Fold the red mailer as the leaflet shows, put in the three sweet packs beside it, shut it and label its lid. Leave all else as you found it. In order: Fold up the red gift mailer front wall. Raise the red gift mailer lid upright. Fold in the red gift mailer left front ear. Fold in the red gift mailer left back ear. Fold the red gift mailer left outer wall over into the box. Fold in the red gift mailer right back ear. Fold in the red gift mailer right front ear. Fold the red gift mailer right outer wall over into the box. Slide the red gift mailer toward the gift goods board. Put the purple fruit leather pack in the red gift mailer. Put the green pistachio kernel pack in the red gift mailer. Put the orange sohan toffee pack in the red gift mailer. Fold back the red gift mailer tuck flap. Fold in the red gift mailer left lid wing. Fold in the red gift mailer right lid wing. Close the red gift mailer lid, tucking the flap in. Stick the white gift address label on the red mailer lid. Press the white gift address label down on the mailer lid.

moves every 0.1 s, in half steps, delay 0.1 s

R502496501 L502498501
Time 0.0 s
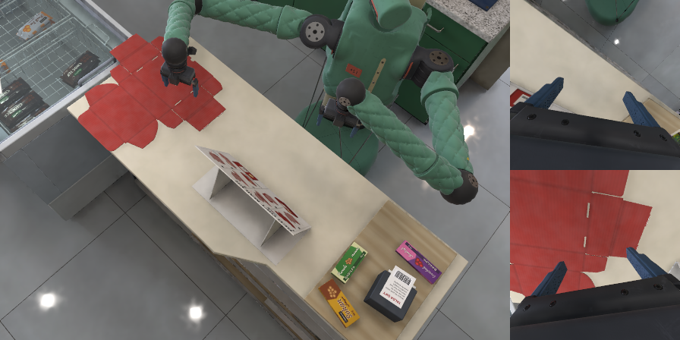C564 R449847496500600500593500464110e452844611 L588826446500600500593500464110e689826397

R502492501 L502494501
R502484501e497498488 L502484501e494492500
R503470503e498480492 L504470501e496478499
R503456503e497472490 L505458503e496468499
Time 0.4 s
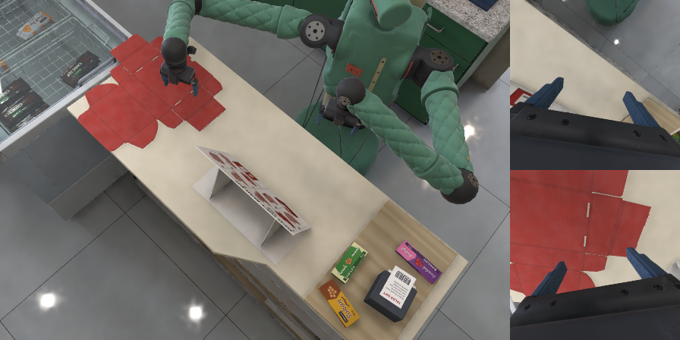C564 R449845496500600500593500464110e452843610 L588824446500600500593500464110e689825397

R503448503e495478481 L505450503e492462500
R502446501e495476481 L502446501e492458500
R502450499e496470485 L500448500e492458500
R502452501e496468486 L502454501e494462500
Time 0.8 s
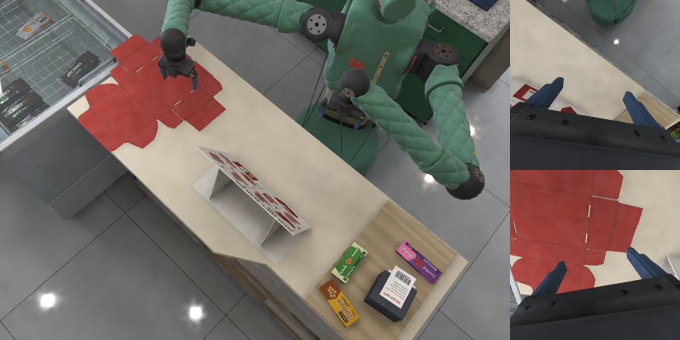C564 R449833496500600500593500464110e452832610 L588812446500600500593500464110e689813397

R502456501e497472488 L505458503e494466500
R504456501e497472488 L504458501e494466500
R504458501e497470488 L502456501e494464500
R503458503e497472488 L502458501e494466500
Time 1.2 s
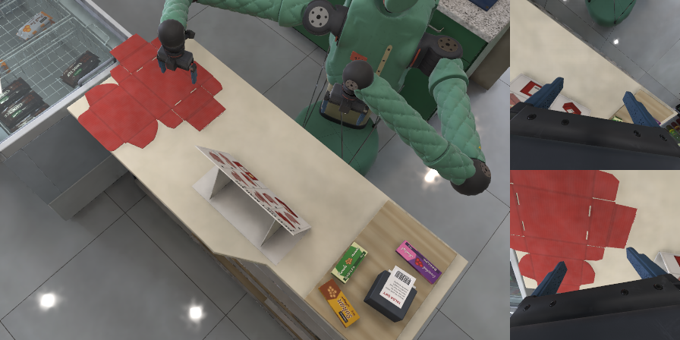C564 R449824496500600500593500464110e452823610 L588804446500600500593500464110e689804397

R503460503e497476488 L502460501e494468500
R502462501e496478486 L502462501e493470498
R502456501e496472486 L502458501e494466500
R502458501e496474486 L504460501e494468500
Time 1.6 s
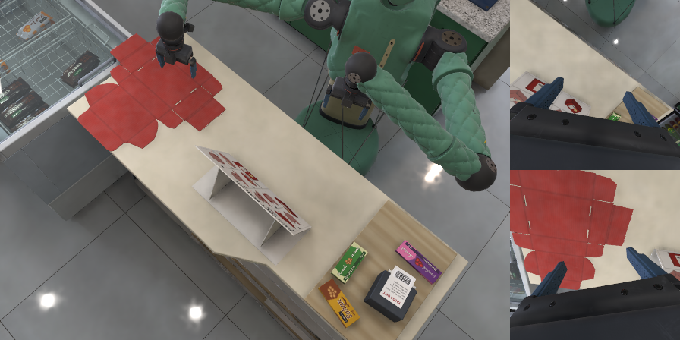C564 R449816496500600500593500464110e452815610 L588795446500600500593500464110e689795397

R503458503e496478486 L505462503e494470500
R502468501e496484486 L503468503e493474498
R502476501e498476494 L502476501e493482498
Re497490497 Le495498497
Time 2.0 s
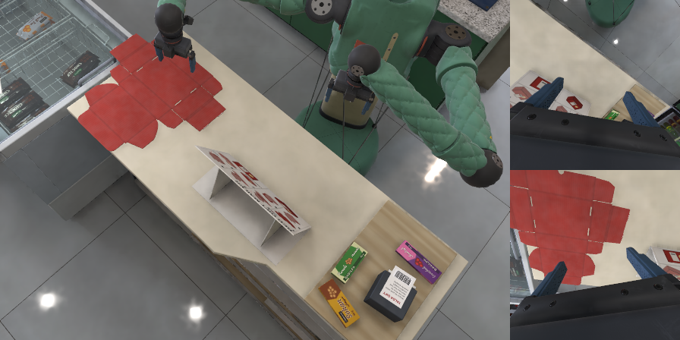C564 R449809496500600500593500464110e452807611 L588789446500600500593500464110e689788397

hold
hold
hold
hold
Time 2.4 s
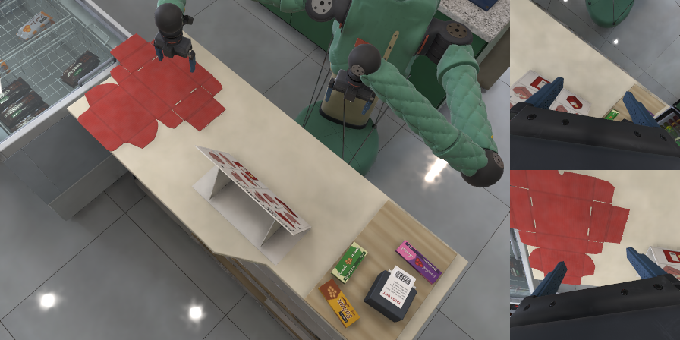C564 R449809496500600500593500464110e452806611 L588789446500600500593500464110e689789397

hold
B500496499
B499491498
B499487498
B499482496
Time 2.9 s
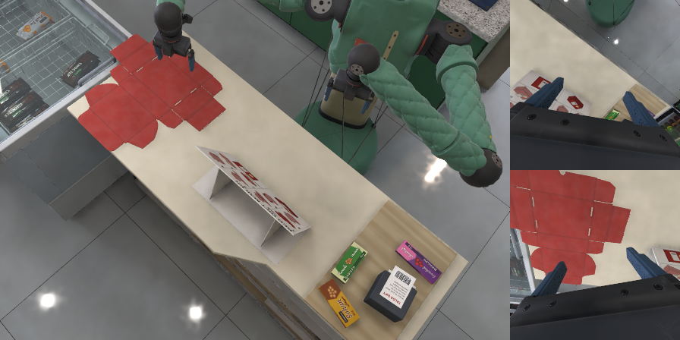C564 R447809498500600500593500464110e450806614 L585789447500600500593500464110e685788398

B499477495
B498472495
B498467494
B498463492
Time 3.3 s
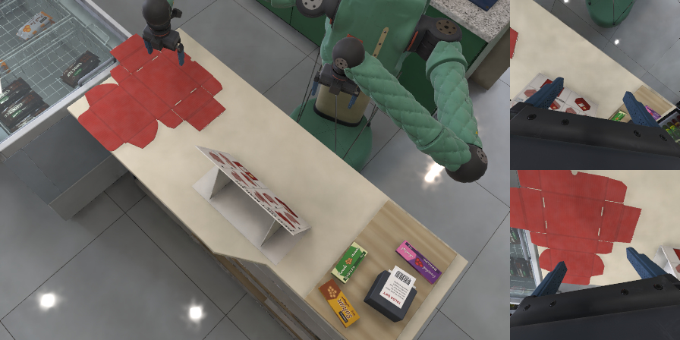C564 R436809505500600500593500462110e440806622 L574789453500600500593500462110e672788402

B498460491
B497458491
B497454491
B497453490
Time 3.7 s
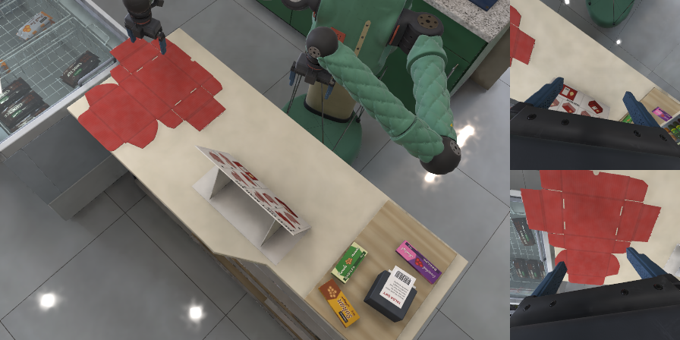C564 R418809518500600500592500460110e425806635 L554789462500600500592500460110e651788409

B497451489
B497449490
B497448490
B497450489
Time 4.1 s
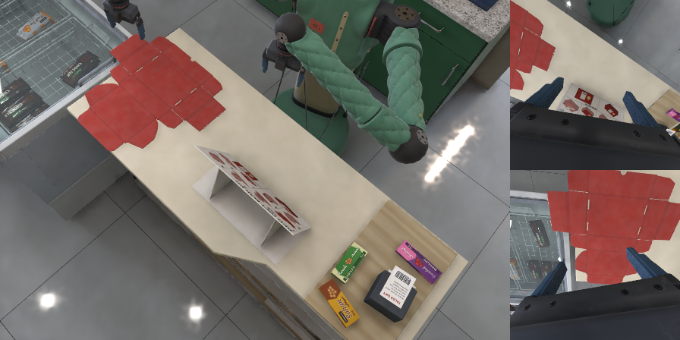C564 R400809532500600500590500457110e411806647 L535789473500600500591500458110e632788416

B497450489
B496449490
B497452490
B497453490
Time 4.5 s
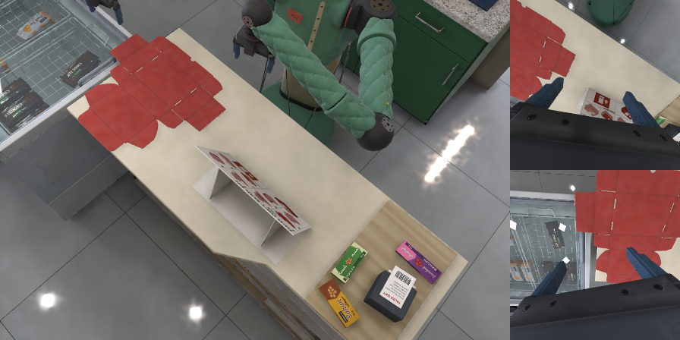C564 R376809551500600500589500454110e390806667 L509789487500600500589500455110e602789428

L502498501 B497455491
B497458491
B498461492
B498465493
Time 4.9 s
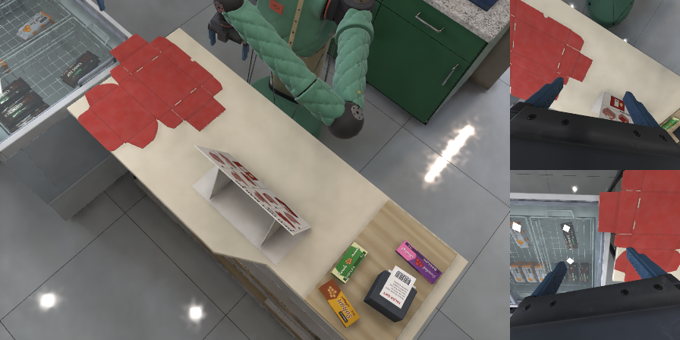C564 R360809565500600500588500452110e379806678 L492789498500600500588500452110e586789435

B498469494
B498474494
B499479495
B499483497
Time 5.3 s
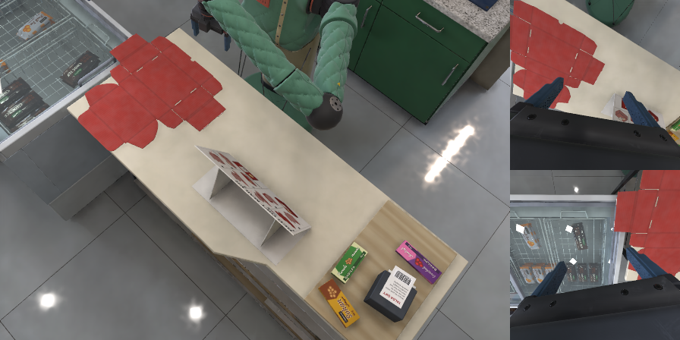C564 R347809577500600500587500450110e367807691 L477789507500600500587500450110e569789443

B499488498
B500494499
hold
hold
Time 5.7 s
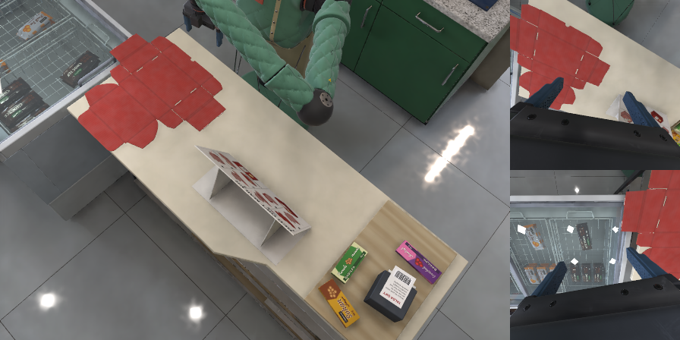C564 R343809581500600500586500450110e365807693 L473789510500600500587500450110e566789445

hold
hold
hold
R508502492500512500500e490518476 L499504511500494500460e497490503
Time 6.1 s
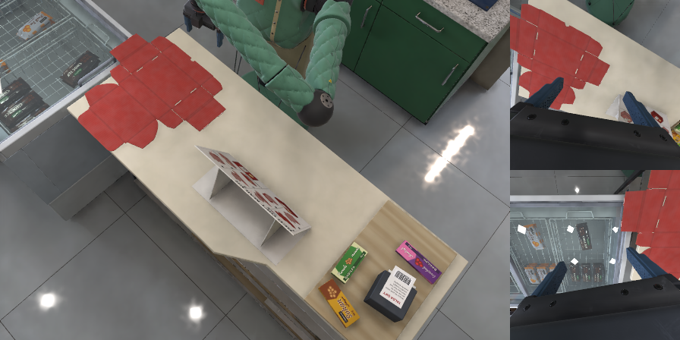C564 R344809580500600500586500450110e365806693 L473789509500600500587500450110e565788445

R517504477500524500500e485522467 L498512517500490500460e503476503
R523502469500528500500e483524459 L495516520500488500460e503470503
R528506458500540500500e481524451 L491522529501482502460e502462506
R534512448501554502500e479524443 L487530538501476502460e497450511
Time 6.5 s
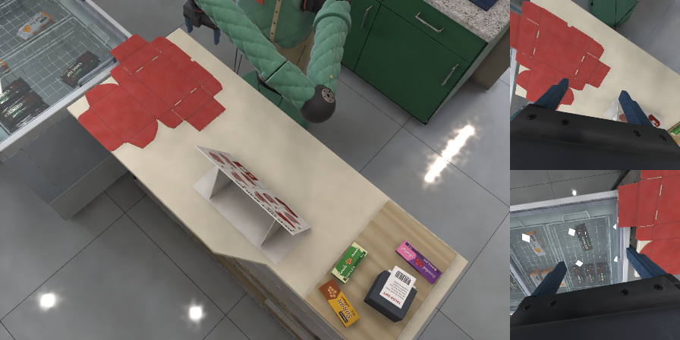C564 R346810576501600500578500438110e363808689 L472791513501600500590499455082e567783445

R538514440501562502500e477526436 L485534545500472500460e491442515
R544516431498572501500e476526424 L481540553500466500460e477450516
R549520419498582501500e475528413 L476546560501462502476e457474517
R554522414500588500500e477526405 L475550564501462502500
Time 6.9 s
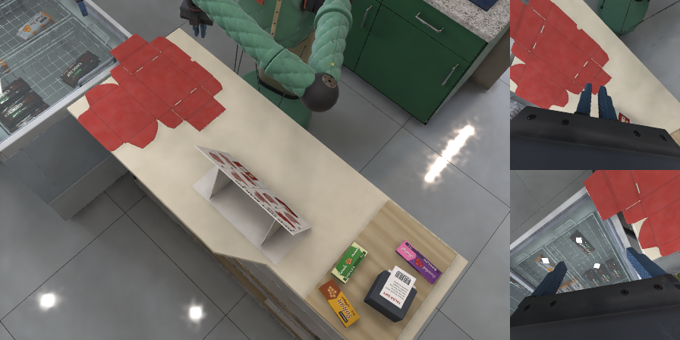C564 R353814563500600500542500409110e359812677 L468800522501600500597499476002e565771448

R555522411500590500500e480524408 L477552564501460502500
R554522414498588501500e485522409 L477548562501460502500
R553518418498586501500e488518414 L479546561501462502500
R553518418498586501500e490494416 L477548564500462500500
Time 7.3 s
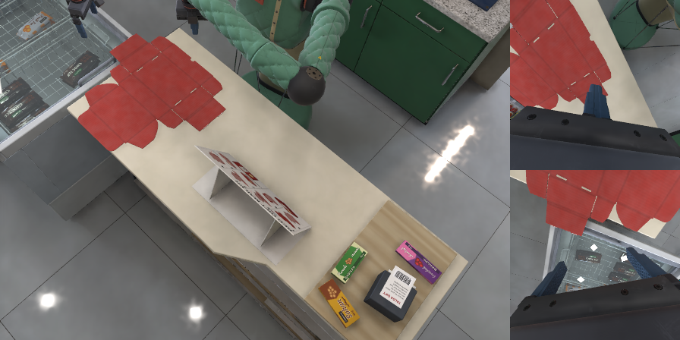C564 R366821542500600500470500405110e354817653 L461813537500600500600500509000e551768453

R555520416498588501500e492466421 L476550566500460500500
R554520414498588501500e494456427 L475550564501460502500
R552520414498590501500e496464422 L477550562501462502500
R554522414498590501500e500478413 L477550562501462502500
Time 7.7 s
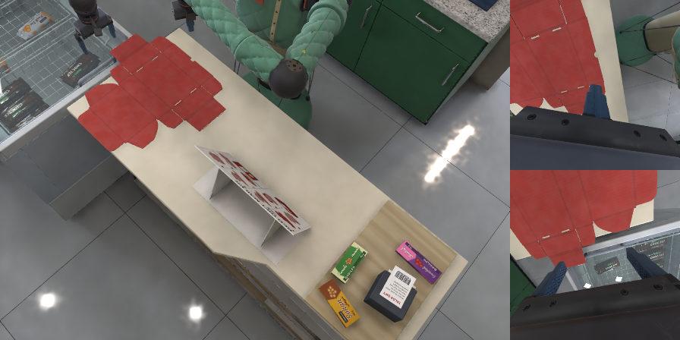C564 R377826523500600500417500444110e353809637 L455824551501600500592500538000e537767459

R554524414498588499500e504496410 L475552564501460502500
R554520414498590499500 L475548564501460502500
R549518419498586501500 L476546560500462500500
R541516436500568500500 L482536550500470500500
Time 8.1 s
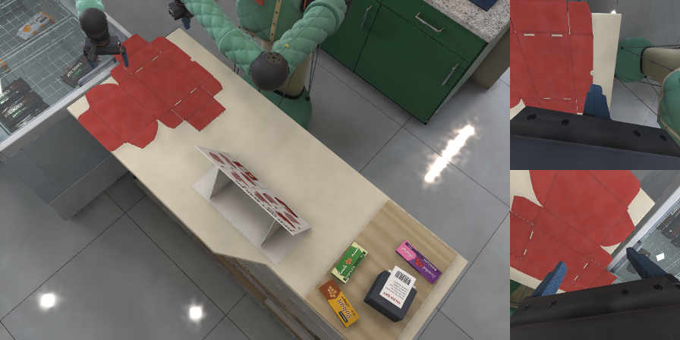C564 R387831504500600500400500508110e354808618 L449836564500600500577500564000e523769466

R530510455500546500500 L491526535501480502500
R519502477498526501500 L497512519501490502500
R511498493
hold
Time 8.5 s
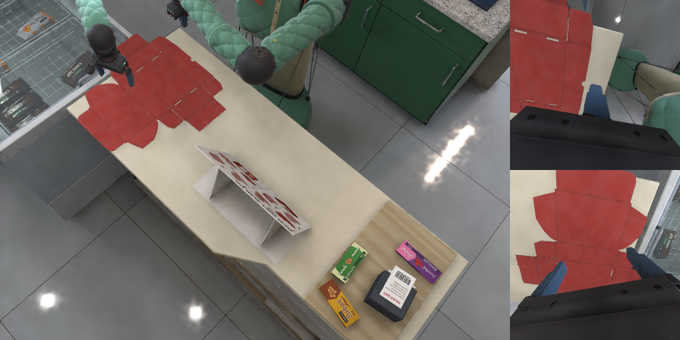C564 R392833495500600500407500537110e355809611 L447841570500600500568500573000e518769469

hold
hold
hold
R502494501 L504496501
L504494501
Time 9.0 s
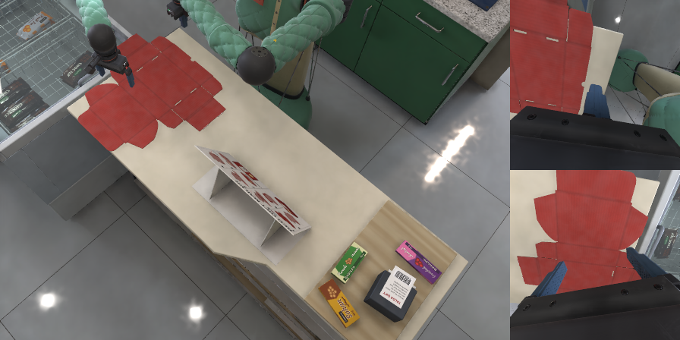C564 R392833495500600500407500537110e355809611 L447841570500600500568500573000e519769469

R504494501
hold
hold
L502498501
L499508504
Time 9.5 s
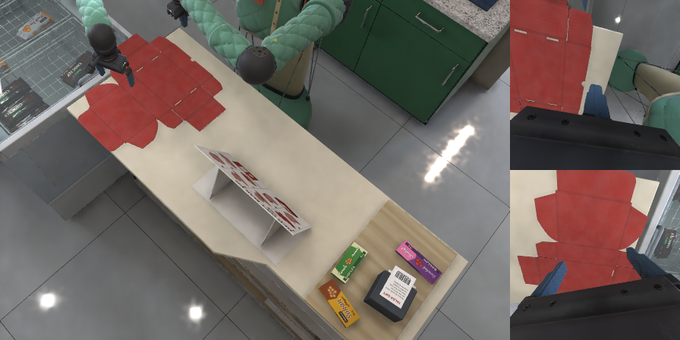C564 R392833495500600500407500537110e355809611 L447841570500600500568500573000e519769469

L494524510
L488548516
L479574522
L474590525
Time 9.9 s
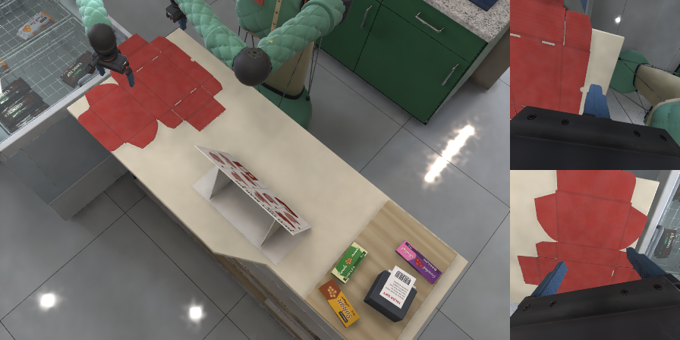C564 R392833496500600500407500537110e355809611 L443851573500600500568500573000e513775472

L474592525
L478578520e463548518
L489562515
L496544507
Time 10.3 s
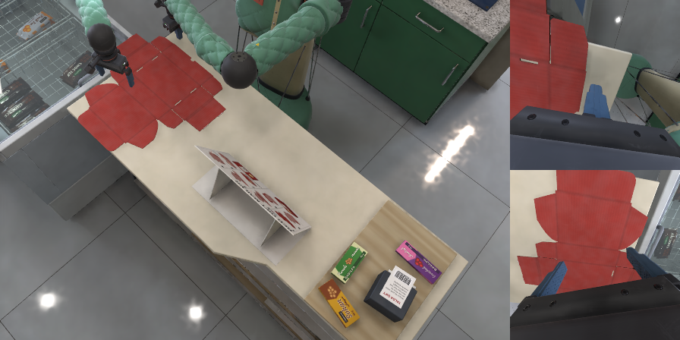C564 R392833495500600500407500537110e355809611 L438869577501600500568500573000e505784476

L501532502
L502522501
R502496501 L502514501
L502508501
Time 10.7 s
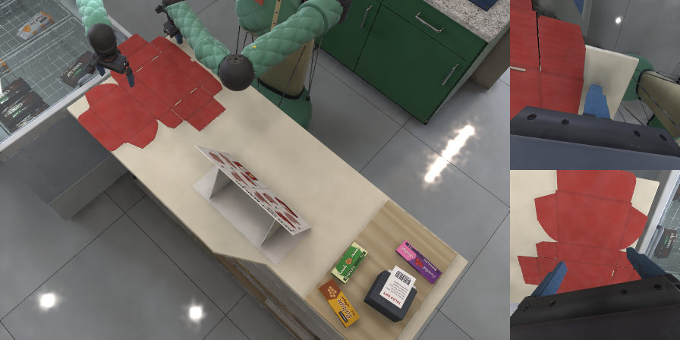C564 R392833495500600500407500537110e355809611 L438875578500600500568500573000e504788476

hold
hold
hold
L500502500
L499500496
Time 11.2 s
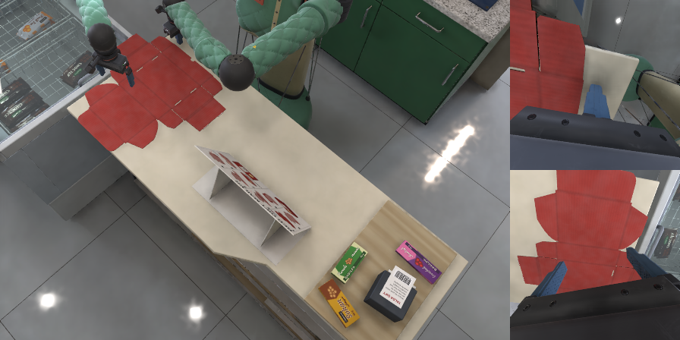C564 R392833496500600500407500537110e355809611 L438875578500600500569500573000e504788476

L492496492
L486494485500498500500
L478496481500494500500
L472496478500492500500
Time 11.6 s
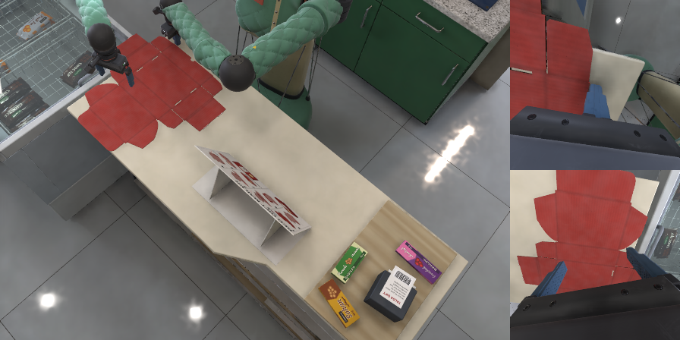C564 R392833496500600500407500537110e355809611 L434875575501600500567499574000e504788475

L465496478499490502500
L463496477499488502500
L461496477500488500500
L459498476500488500500
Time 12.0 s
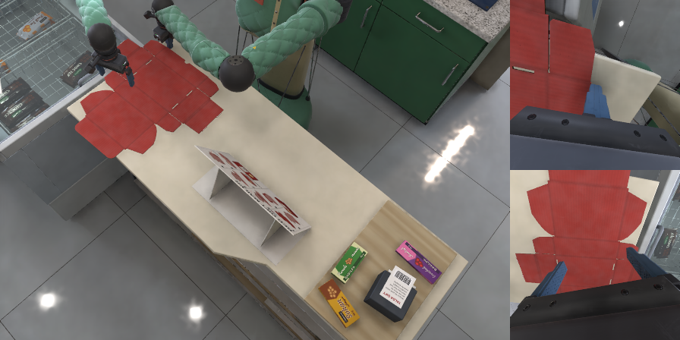C564 R392833496500600500407500537110e355809611 L426874570500600500561500580000e504789476

L459498476500488500500
L463496477500488500500
L460496475499488502500
L460498475499488502500
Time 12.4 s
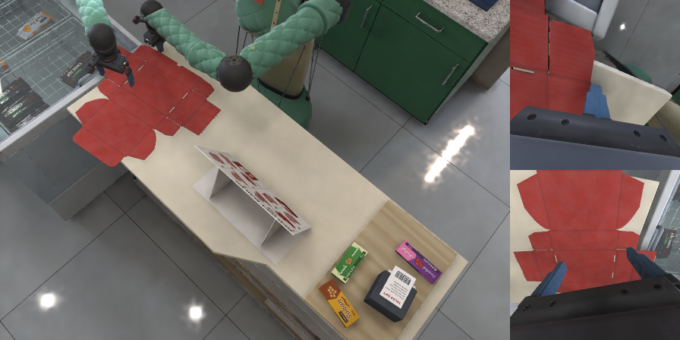C564 R392833496500600500407500537110e355809611 L417874564500600500553500585000e502790477

L461498477500488500500
L463496477500488500500
L461496477501488502500
L460498475501488502500
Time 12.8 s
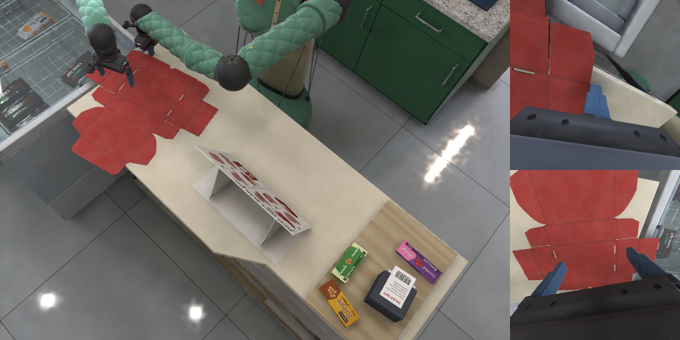C564 R392833496500600500407500537110e355809611 L408874559500600500545500589000e501791478

L460498475498488501500
L465496478498488501500
L476496486
L488494493501496502500
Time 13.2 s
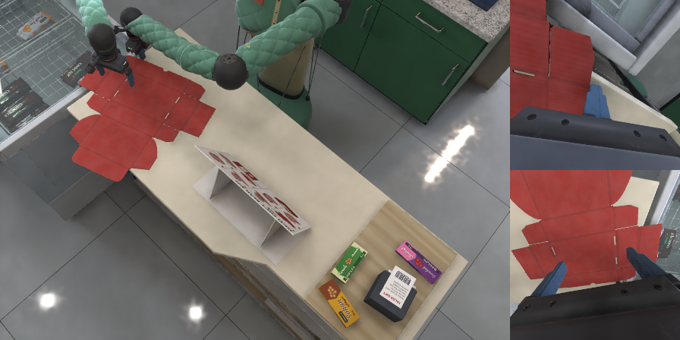C564 R392833496500600500407500537110e355809611 L400874554501600500538500592000e498792480

L501488502
R504498501 L515482509
R504506499 L542480502
R506516498 L569480486498500501500
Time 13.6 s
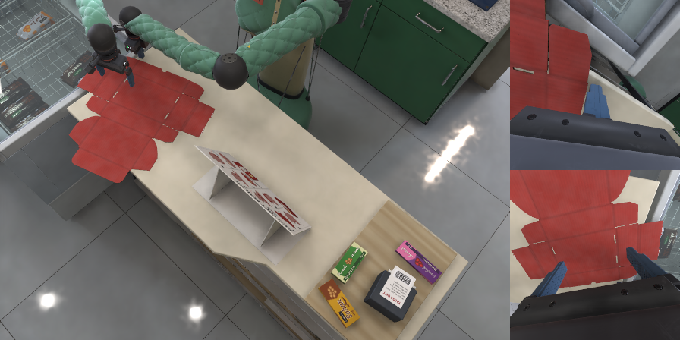C564 R392834495500600500407500537110e355809611 L403872554500600500537500593000e501790478

R506534498 L591484470e558482452
R506552498 L604488463
R504572499 L609488457
R502578499 L603492459498500499500
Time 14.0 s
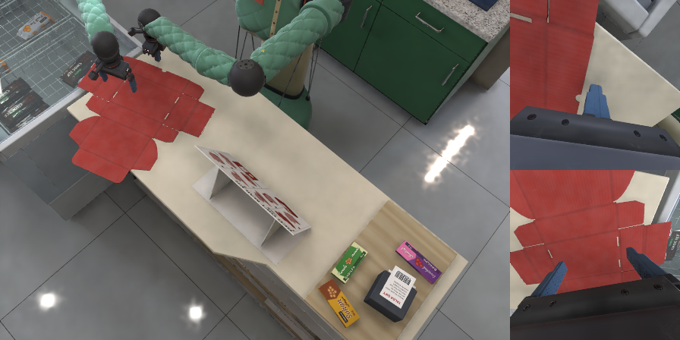C564 R393845495500600500407500537110e355814612 L424869547499600499537501593000e516785467

R501568502 L585494468
R502546501 L559494481
R502524501 L532494490
hold
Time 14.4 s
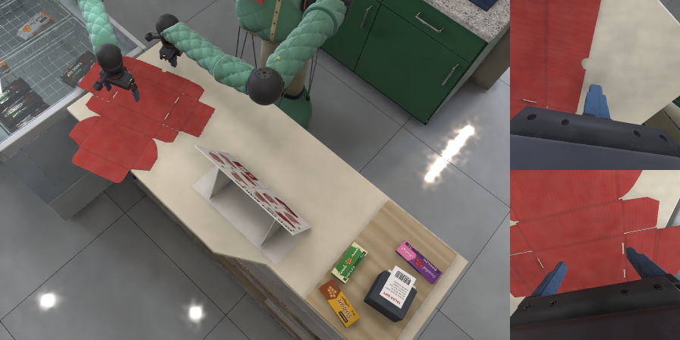C564 R393857495500600500407500537110e355819614 L437868541499600498537502593000e527783460

hold
L502498501
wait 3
R504496501
hold
hold
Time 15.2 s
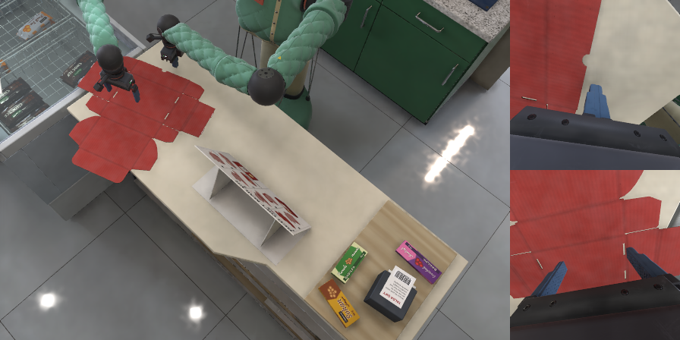C564 R393857495500600500407500537110e355819614 L437869541500600498537502593000e527783460

hold
R504514501500502500500 L509498496
R504536501 L516498490501502502500
R504558501500502500500 L519500487501504502500
R504564499500504500500 L517504487
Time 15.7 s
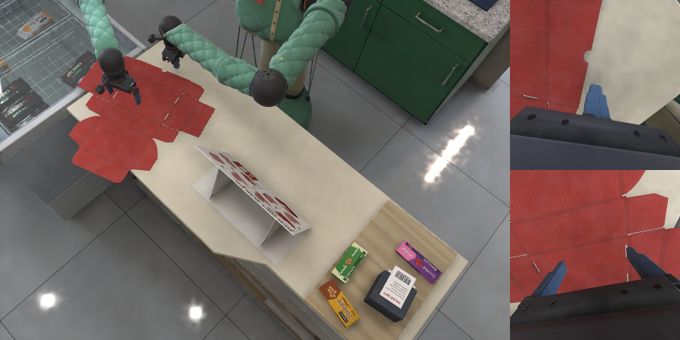C564 R393865495500600500408500538110e355822614 L440869539499600498539502592000e530783458

R502552501 L511508495500502500500
R502536501e503514495 L506510498
R502522501 L502506501
R502512501 L502504501
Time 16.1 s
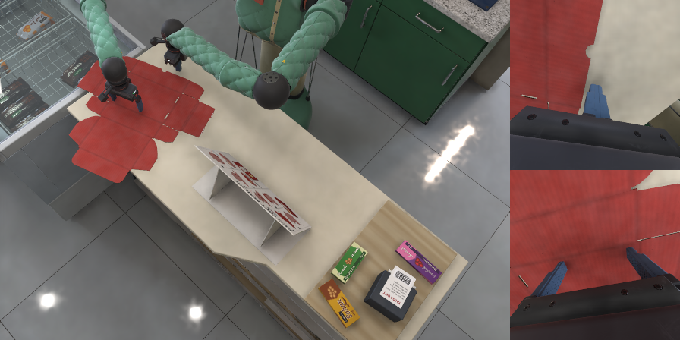C564 R393874495500600500408500539110e356825615 L441871539499600498539502592000e531784458

hold
R502506501500500500500
hold
hold
R504510499 L502502499
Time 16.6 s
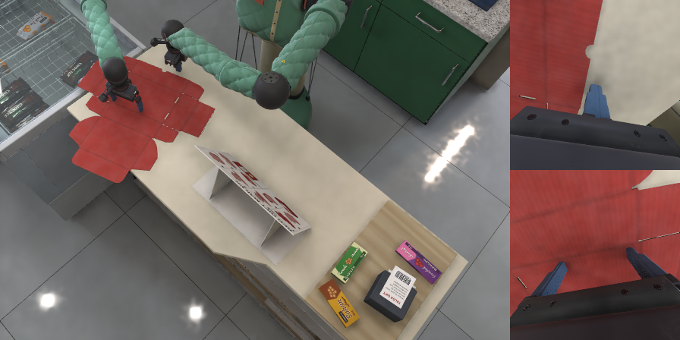C564 R393874495500600500408500539110e356825615 L441872538499600498539502592000e531785458

R504512499 L501508498
R504514499 L498512494
R502516501 L497514490
L496508486
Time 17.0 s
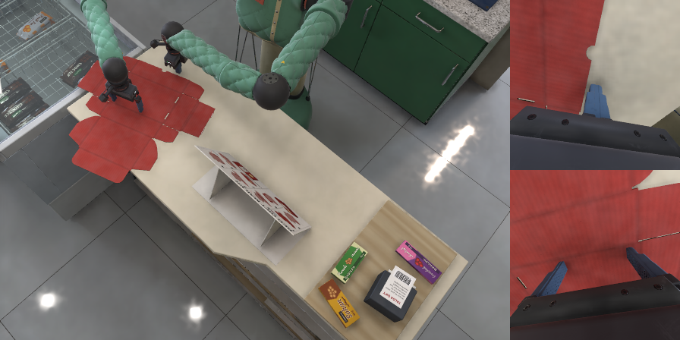C564 R393874495500600500408500539110e356825615 L440874537499600498539502592000e531787457

L496502486
L497500488
L498498492498500501500
L498490492493500504500
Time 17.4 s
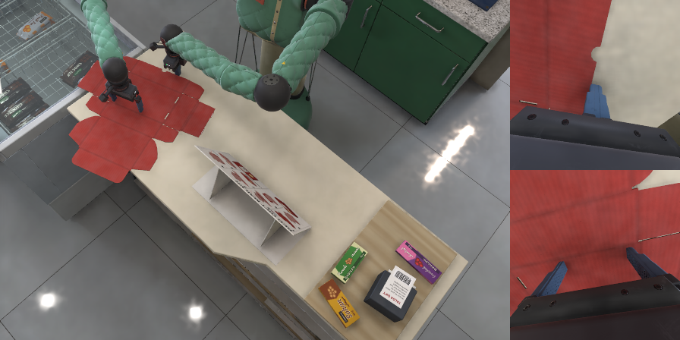C564 R393874495500600499408500540110e356825615 L440875536500600499540501592000e532787457

L498480492485500506500e490466511
L496470491480500509500
L494466491480500509500
L493464487486500508500
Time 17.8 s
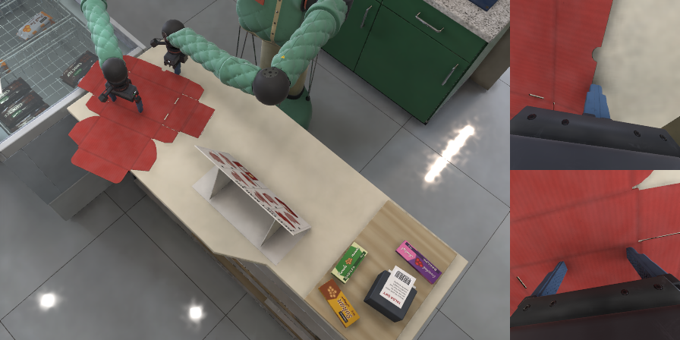C564 R393874495500600499408500540110e356825615 L439870535495599487539513591000e530779460

L495468487
L496476493499500502500
L501486504502500499500
R505516503 L507500519510500497500
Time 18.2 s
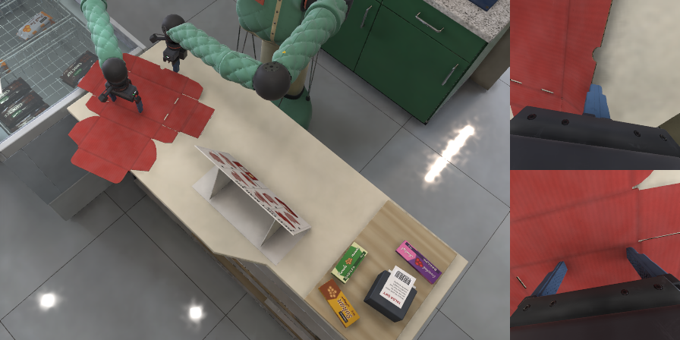C564 R393874495500600500408500540110e356825615 L439866534495599486539515591000e530776460

L513514528515500496500
L512524522513500495500
L507524513509500496500
L504516507506500498500
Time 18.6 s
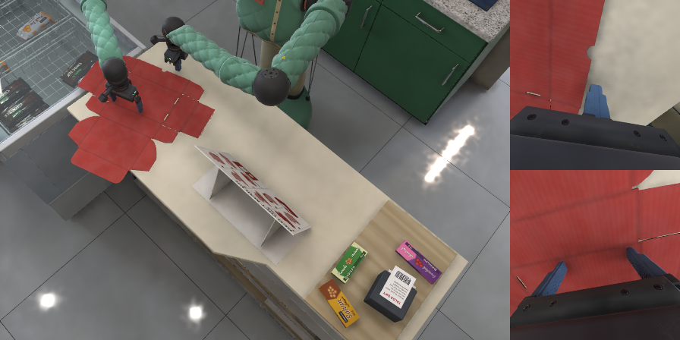C564 R393874495500600499408500540110e356825615 L440871538499600495539505592000e530783458

hold
hold
hold
L503502497
L504510493500502500500
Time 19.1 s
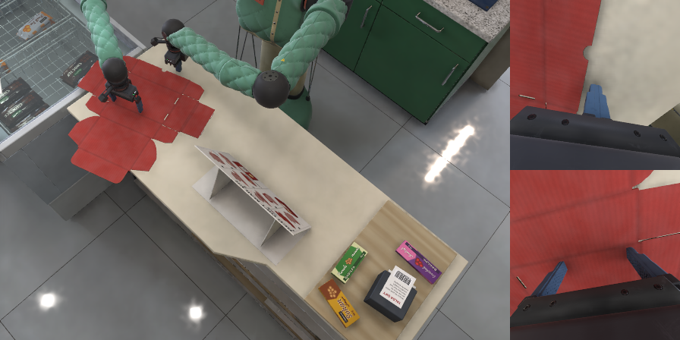C564 R393874495500600499408500540110e356825615 L441872538498600497539504592000e531784458

L503514489
L503512487500502500500
L500504485498502501500
L499492488496502501500
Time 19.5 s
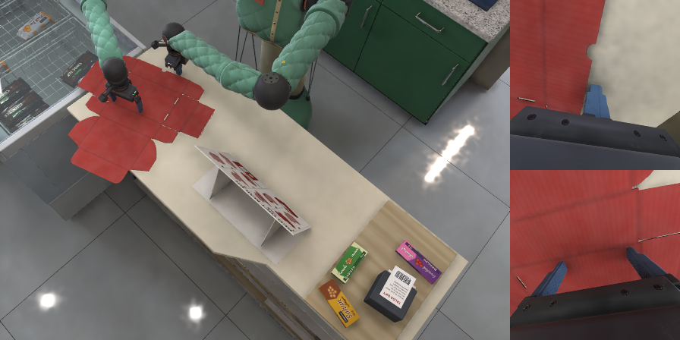C564 R393874495500600499408500540110e356825615 L441875536499600497541504591000e532786457

L497480488491500504500
L497470490484500508500
L494460485482500509500e491454515
L493456479482500509500
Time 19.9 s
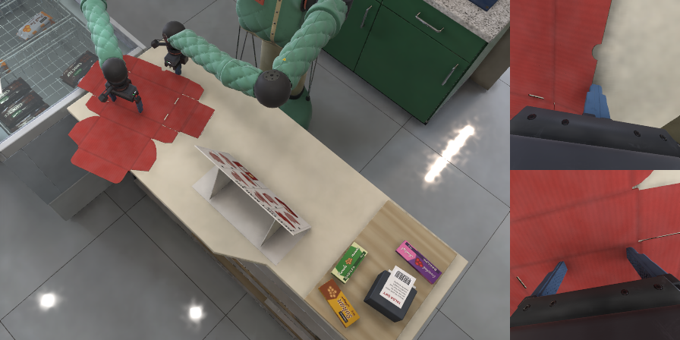C564 R393874495500600499408500540110e356825615 L440871534495599488541513590000e531778459

L489454472487500505500
L484458463493500504500
L479464452493500504500
L475474443489500507500
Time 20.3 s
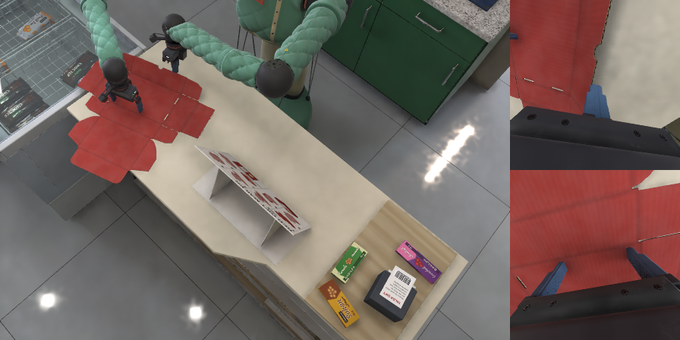C564 R393874495500600499408500540110e356825615 L438862528492598481540521589000e534771459

L473492437482500509500
L473504435474500513500
L474518441472500513500
L478526448476500510500e480498511
